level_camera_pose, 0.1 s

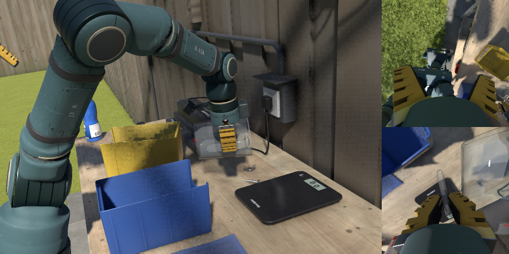R 56 348 823, 6 100 8, 7 -8 99, 7. L -578 127 1005, 0 100 0, 94 0 34, 87. Camera 506, -4 34 94, 99 11 0
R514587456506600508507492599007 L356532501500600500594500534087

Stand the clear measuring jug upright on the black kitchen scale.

R514585453517598506518491598001
